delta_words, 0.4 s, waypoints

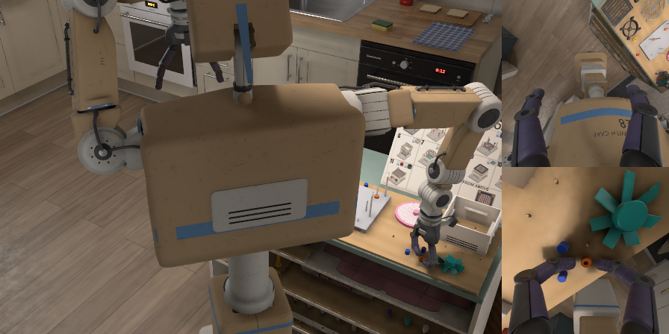R 464 1137 1183, 0 100 -1, 22 0 -97, 26, tips 0 -22 130, 0 21 131. L -158 590 1238, 0 100 0, 97 0 23, 126, tips 0 75 146, 0 -74 147. Base. Camera 1148, -1 56 83, 100 2 0

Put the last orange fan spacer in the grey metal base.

R down 5 near 1 tipaway 0 close 8t500504499i500495499 L near 1 B500500500
